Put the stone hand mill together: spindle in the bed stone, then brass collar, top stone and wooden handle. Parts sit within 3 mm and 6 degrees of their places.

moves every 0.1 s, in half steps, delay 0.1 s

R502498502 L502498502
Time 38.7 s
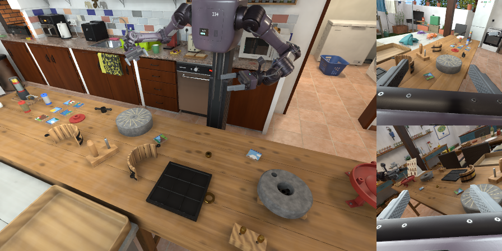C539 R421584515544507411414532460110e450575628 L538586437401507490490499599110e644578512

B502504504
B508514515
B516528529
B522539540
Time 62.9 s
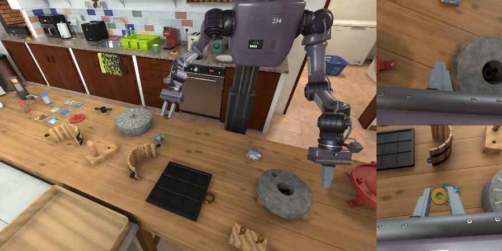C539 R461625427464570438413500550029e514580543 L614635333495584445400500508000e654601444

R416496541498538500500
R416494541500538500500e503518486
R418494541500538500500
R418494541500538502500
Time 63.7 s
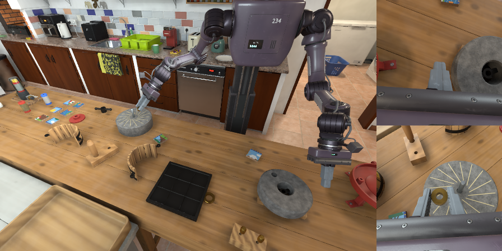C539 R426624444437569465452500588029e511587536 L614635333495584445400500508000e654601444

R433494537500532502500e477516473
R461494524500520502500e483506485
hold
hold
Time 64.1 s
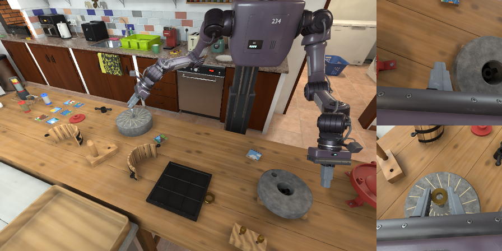C539 R416623448432569476467500594029e509589533 L614635333495584445400500508000e654601444

hold
hold
hold
R502498500
hold
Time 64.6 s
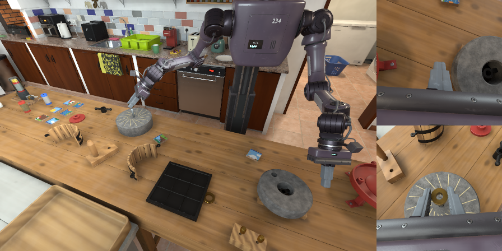C539 R417624448432569475466500594029e509589533 L614635333496584445400500508000e654601444

hold
hold
R504504502
R504510502
R502512504
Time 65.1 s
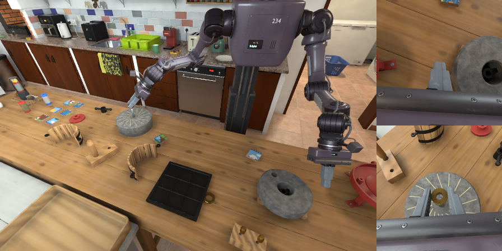C539 R417625448432569475466500594029e508589533 L614635333495584445400500508000e654601444

R502514502
R502518502
R502524502
R502530502
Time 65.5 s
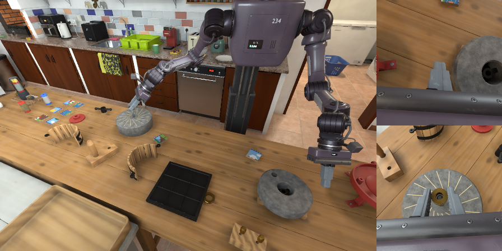C539 R417629448432569475466500594029e507587535 L614635333495584445400500508000e654601444

R502534502
R502536502
R502534502
R504526502
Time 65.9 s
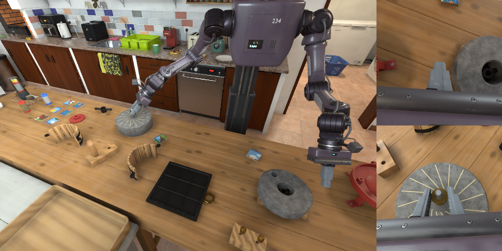C539 R417638448432569475466500594029e506586535 L614635333495584445400500508000e654601444

R504516502
R502506502
hold
hold
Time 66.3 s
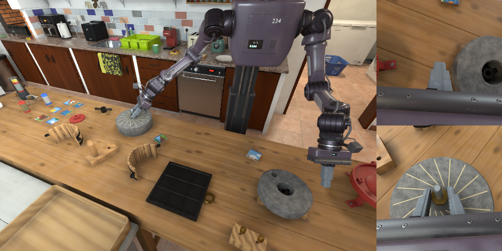C539 R417640448432569475466500594029e505586535 L614635333495584445400500508000e654601444

R502500502500500500516
hold
hold
hold
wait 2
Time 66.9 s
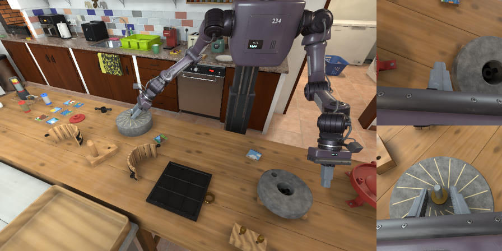C539 R417640448432569475466500594045e505586535 L614635333496584445400500508000e654601444

R510486504500500500500
R522466509e518500509
R535450513
R543438512
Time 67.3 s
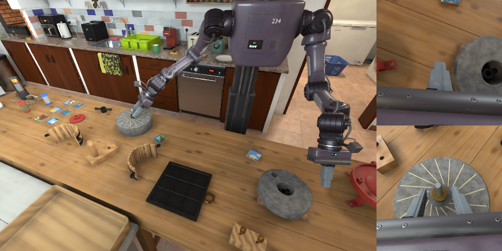C539 R421634450432569476466500594045e509585538 L614635333495584445400500508000e654602444

R556446496502494500500
R571468465502488498500
R578488443502482498500
R579500431504480498500
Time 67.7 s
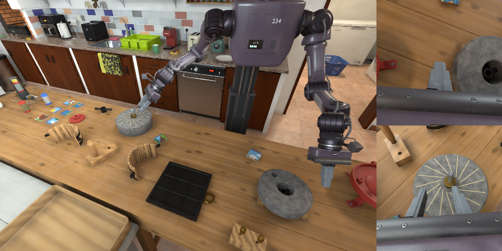C539 R435627443435570471458499591045e510583541 L614635333495584445400500508000e654601444

R581504427504478496500e457496486
R583504425504478496500e449500476
R583506427504478498500e437498469
R583506427504478498500e432498459
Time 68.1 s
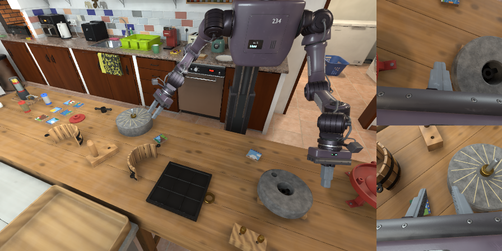C539 R453628426442573463444497583045e498581536 L614635333495584445400500508000e654601444

R583506427502478498500e434502447
R583504427502478496500e439508434
R583504427504478496500e451518428
R585504426504478498500e467528423
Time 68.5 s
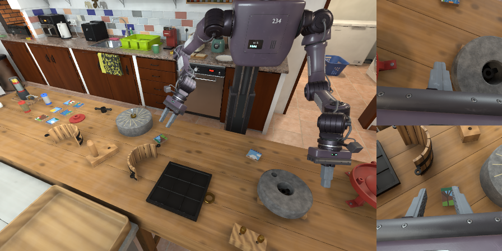C539 R471629410450575456431496572045e484582523 L614635333496584445400500508000e654601444

R585506426504478498500e483534421
R585506426504478496500e497538420
R585504426502478496500e509542422
R585504428502478496500e521544423
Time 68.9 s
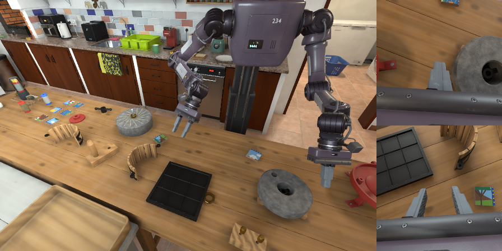C539 R489631393459577451420496560045e481589505 L614635333496584445400500508000e654601444

R587504428504478496500
R587504428504478496500
R585504428502476496500
R585504428502476496500
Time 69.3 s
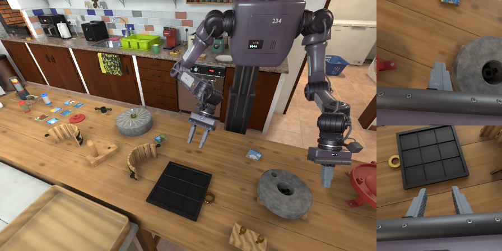C539 R510633375471579447410496544045e487597488 L614635333495584445400500508000e654601444

R585506428504478496500
R583506429504480496500
R583504429502478496500
R583504431502478498500
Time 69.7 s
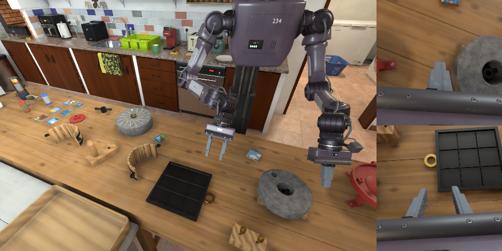C539 R526634360480581445405497531045e499601471 L614635333495584445400500508000e654601444

R583504431504478498500e563506429
R583504431504478496500
R581504433502478496500
R575504435502480496500
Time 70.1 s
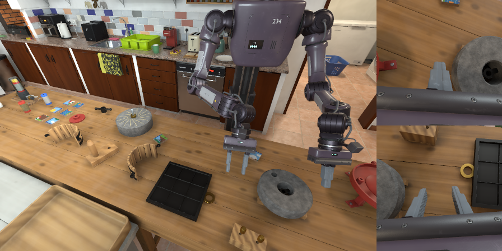C539 R545635344491583445401498514045e512601456 L614635333495584445400500508000e654602444

R556502454502486498500
R525500481
R502498500500498498500
hold
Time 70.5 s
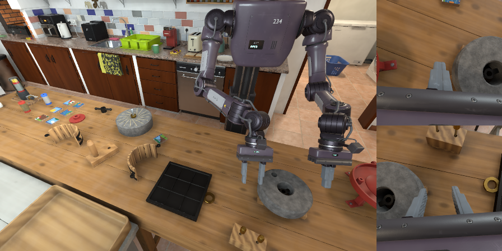C539 R552636338496584446400500508045e517598449 L614635333495584445400500508000e654602444

hold
R498526500498500500460 L490524500
R500548498498500500460 L480546497502498500500
R508544498500500500460 L476546497
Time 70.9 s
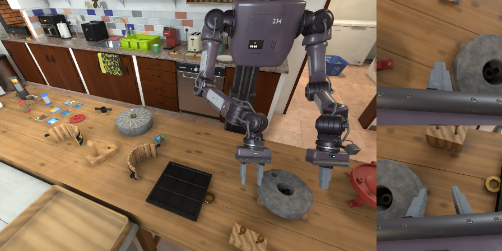C539 R552641337496584445400500507045e516598450 L612641333496584446400500507000e655601443

R522526497 L472532501e490496490
R528514501500500500460 L482516505e490498494
R526502501498500500472 Le494498494
R516498501 L500498502
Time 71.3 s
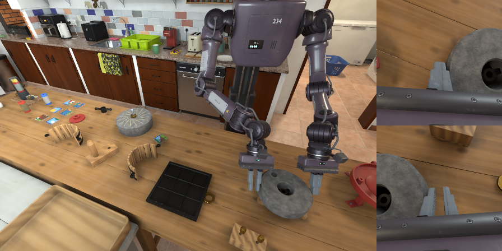C539 R557645337496584445400500507000e518597448 L608645333496584446400500507000e654601442

hold
R498500502
hold
hold
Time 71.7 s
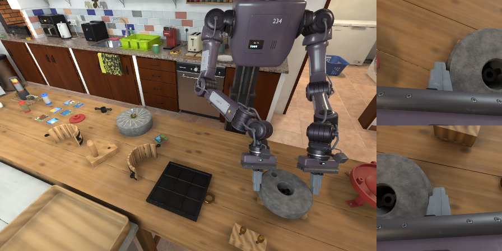C539 R558645336496584445400500507000e518597447 L608645333496584446400500507000e654600442

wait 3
R498498504 L498498504
hold
L498498504
hold
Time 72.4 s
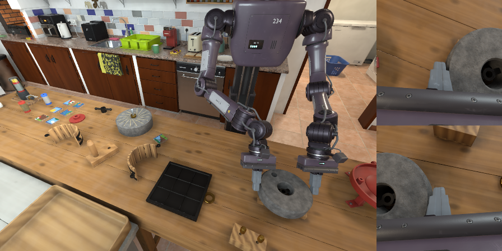C539 R558645337496584445400500507000e518597448 L608645333496584446400500507000e654601442

hold
hold
R508500502 L490498502
R518500499 L480498503
R524498499 L474498503
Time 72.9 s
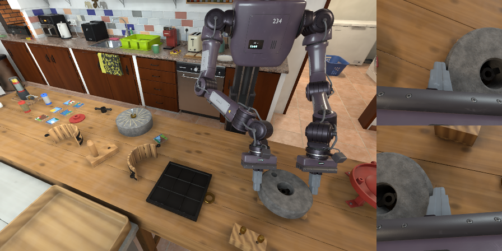C539 R559646337495584445400499508000e519597447 L608645333497584446400500506000e654600441

R530496497e524498489 L464496503
R534486497 L462486504
R534472499 L462474504
R536458503 L464458509
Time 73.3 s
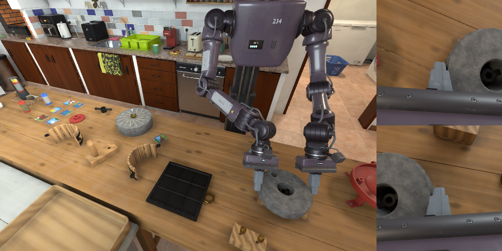C539 R559646337492584447401497510000e520597446 L608645333500585447400502504000e653600440

R541440514496492494500 L467442523496506504500
R550428538496488494500 L476432549494502506500
R556426558494486494500 L483430571494502506500
R561428564494486492500 L487432579494500506500
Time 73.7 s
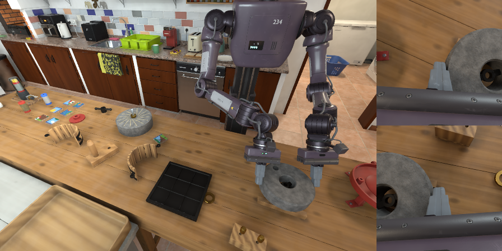C539 R561637343493585447400497508000e518599450 L610636341502585447400503501000e656602446

R560430560496484492500 L487436575496500506500
R560432558496484494500 L487438571496500506500
R560434558494484494500 L487438571496500506500
R561434562494484492500 L487438573496500508500
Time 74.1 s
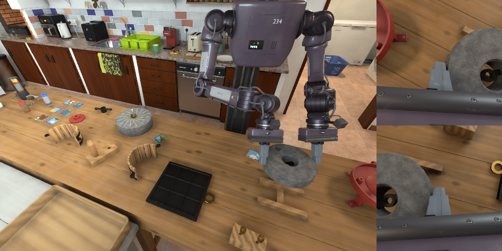C539 R566626355496585447400497502000e517602456 L615625356505585447400503495000e660605457

R561432564496484492500 L487438573496500508500
R559434562496486492500 L485440569494502506500e496506538
R556442554494486492500 L482448559494502506500e499502530
R547460534 L475464535e493504514
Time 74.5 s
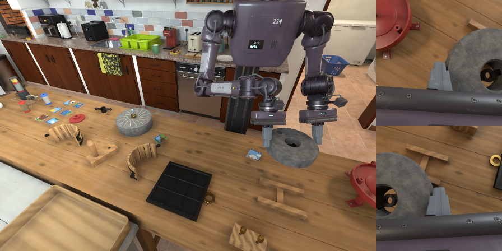C539 R571616367498585447400497498000e518604461 L620616370508585447401503490000e662606467

Le484506501
R536482505 L464486501
R536480505
L464484505
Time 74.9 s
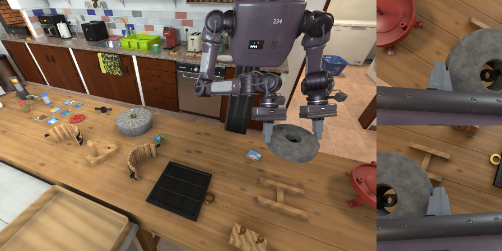C539 R571616367499585447400497497000e518604461 L620615370508585448401504490000e662606467

hold
hold
hold
hold
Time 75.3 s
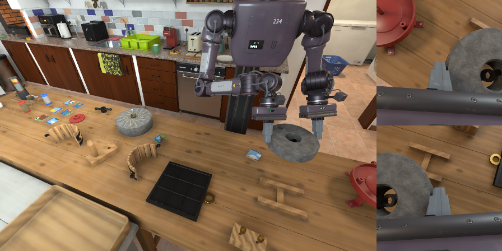C539 R571616368499585447400497497000e518604461 L620615371509585448401504490000e662606467

hold
B500497493
B500491480
B499484465
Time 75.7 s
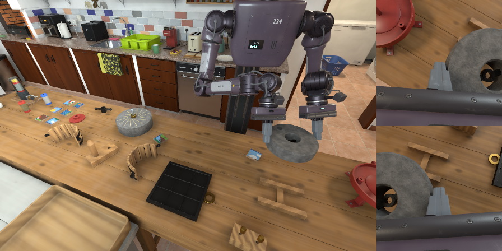C539 R568616368497585447400496500000e515604463 L616615370507585447400503492000e660606466

B498478451
B497474441
B497470434
B497469430
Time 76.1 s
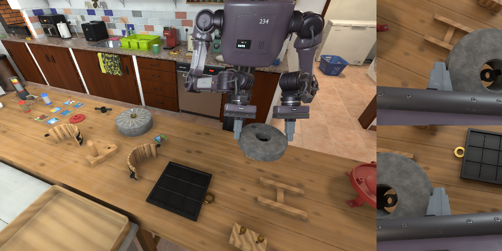C539 R528616378487585449402497520000e499604479 L576615370497585447401504512000e643606456

B497469430
B497471433
B497473439
B497477449
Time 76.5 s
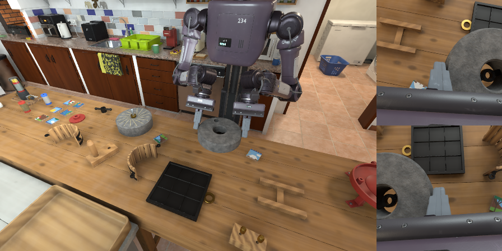C539 R493616395477585452408497539000e484604500 L539615378486585449405504532000e620606449

B498483462
B499490476
B500496489
B502497491
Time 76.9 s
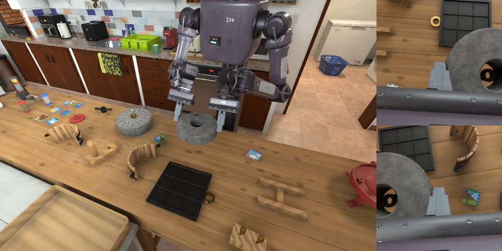C539 R483616403474585454410497544000e480604510 L527615383483585450407504538000e611606447

B504492480
B507486464
B509480451
B510475441
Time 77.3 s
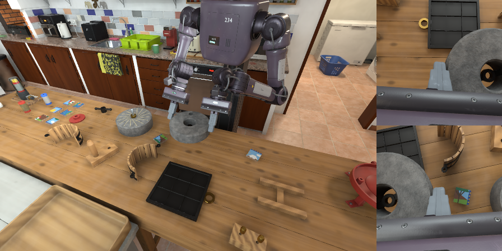C539 R464616413468585457416496555000e475604518 L506615387477585452413503549000e598606443

B511472433
B512471429
B512471429
B511472432
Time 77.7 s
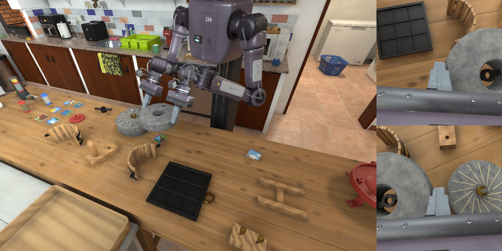C539 R435616436461585464428497570000e465604539 L471615403468585457423504564000e570606440

B510475438
B509479446
B507483458
B505489472
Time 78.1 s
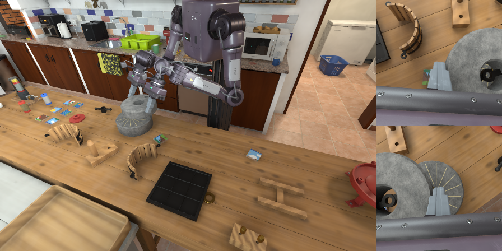C539 R414616461456585471441497581000e461604557 L444615422462585463435504576000e548606441

B502495487
hold
hold
hold
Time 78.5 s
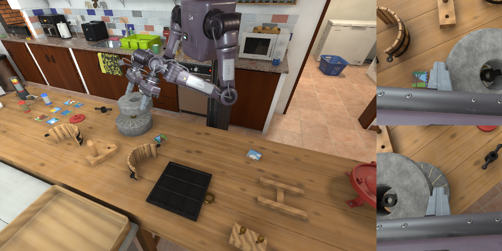C539 R412616463455585472443497582000e461604559 L442615424461585464437504578000e546606442

hold
hold
hold
hold
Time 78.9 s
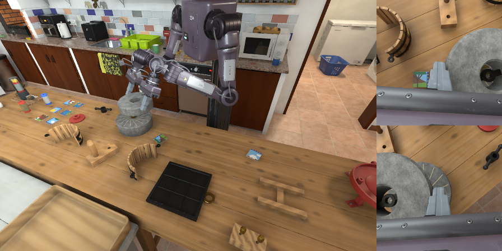C539 R412616463455585472443497582000e461604559 L441615424461585464437504578000e545606441

hold
R515484479 L472488539
R500490488 L456494548
R488496494 L446500552
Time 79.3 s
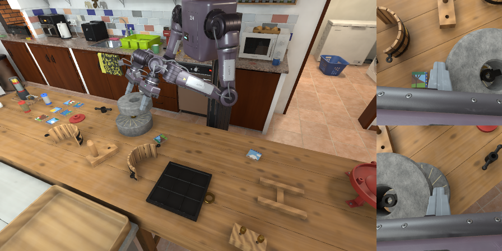C539 R410617465455585472443497582000e461604560 L439616426461585464437504577000e543605440

R488500494 L444504552
R502506488 L458508546
R515506479 L474506539
R525496475 L483496535
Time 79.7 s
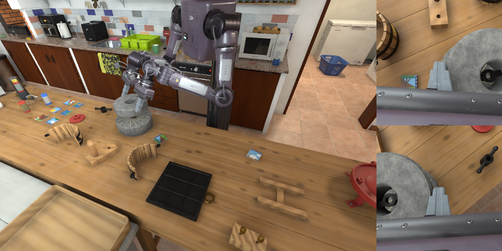C539 R403622468455585471443497582000e462605562 L433621429461585464437504577000e539604435

hold
L485484533
hold
hold
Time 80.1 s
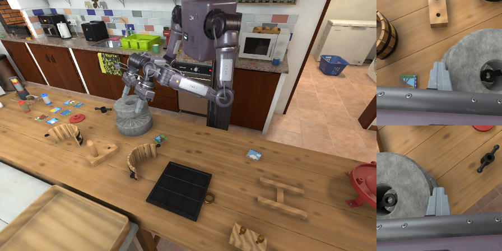C539 R404622468455585472443497582000e462605563 L433622429461585464437504577000e539604435

R523486473 L481488533
R523492473 L481494533
R525496473 L483496533
R525498473 L485498533
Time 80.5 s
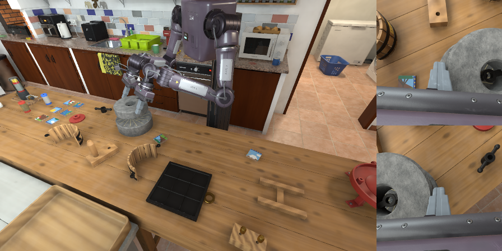C539 R403625468455585472443497582000e462605564 L432624429461585464437504578000e540603434

R527506473 L485508533
R527516473 L485516533
R527518473 L483518533
R525514473 L483516533
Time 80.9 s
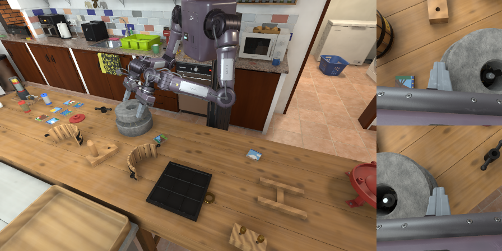C539 R403631468455584472443497582000e460604567 L432631429461585464437504578000e541602431

R525506473 L485508533
R527498473 L485500533
R527496473 L485498533
R527500473 L485500533
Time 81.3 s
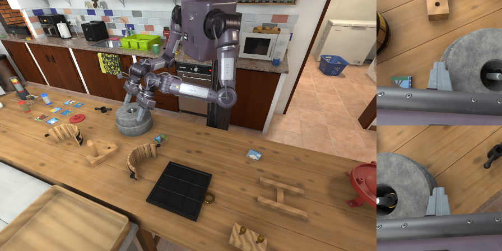C539 R403635468454584471443497582000e459603568 L432634429460584464437504578000e542600428

L485502533
hold
R527502473
hold
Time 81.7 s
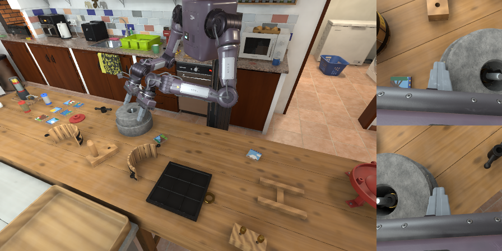C539 R403635468454584470443498582000e459603568 L432634429459584464437503577000e542600428

R525502475 L485502531
R517502483 L493502520
R510500496 L502500510
R502496510 L516496499
R497488526e532512503 L530488491
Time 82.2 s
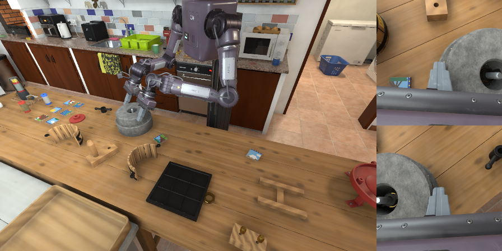C539 R403635468456584468441500580000e462604569 L433635429457584466439501579000e545601430

R506462540e540512504 L542464496
R522442545 L548442510
R526430547 L551430518
R524430547 L549430518
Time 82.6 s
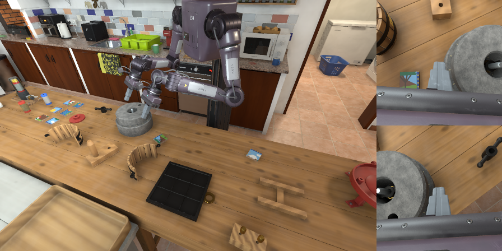C539 R406626476456583467440500580000e472607570 L442625429456584467440500580000e553604438

R522440541 L543440514e516510539
R517454531 L534454509e509506528
R511474516 L518474505e503504516
Le496502504
